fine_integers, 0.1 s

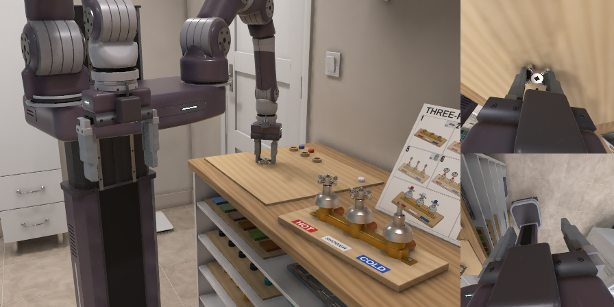R 357 -206 261, 0 0 -100, 0 -100 0, 94. L -56 519 23, 0 -1 -100, 84 55 0, 42. Base. Camera 1013 -526 491, -74 61 -29, 64 77 -1
35729,-20558,26056,31399,-1,-16,9400,-5626,51871,2303,14882,27601,-49,4248,0,0,0

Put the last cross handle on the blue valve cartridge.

35720,-20555,26060,31402,0,-31,9400,-5556,51927,3593,14896,27617,-29,3279,-11,3,0
